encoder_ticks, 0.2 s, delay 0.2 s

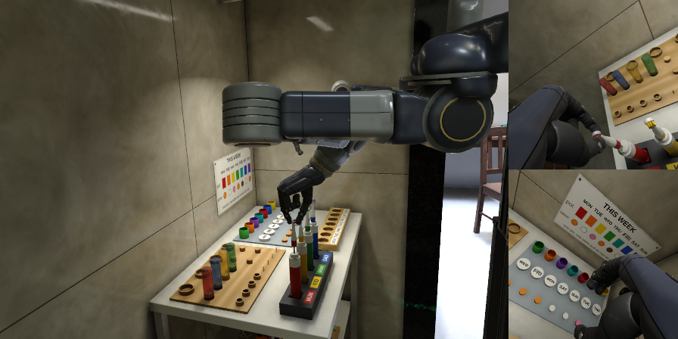R joints 94 87 -81 105 82 -63 13, 441 -419 304, 0 0 -100, 100 -1 0, 50, tips 15 15 124, 23 79 125, 7 79 125, -10 40 66, -21 39 60. L joints 20 93 -105 128 48 -98 122, 370 68 234, 5 1 -100, -98 -20 -5, 0, tips 15 -38 124, 16 -58 125, 7 -45 63, -10 -43 56, -22 -42 51. Torso joints 682. Base. Camera 154 843 545, 36 -90 -23, -93 -36 -6
3121,3039,1125,3246,2980,1331,2193,50,15,15,124,23,79,125,7,79,125,-10,40,66,-21,39,60,2277,3102,857,3508,2598,935,3434,0,15,-38,124,16,-58,125,7,-45,63,-10,-43,56,-22,-42,51,682,0,0,2048

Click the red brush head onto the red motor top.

3120,3039,1125,3246,2979,1331,2194,50,15,14,124,23,79,125,7,79,125,-10,40,65,-22,40,59,2319,3102,806,3530,2524,1019,3374,0,16,-52,119,18,-45,121,7,-45,63,-10,-43,56,-22,-42,51,682,0,0,2048
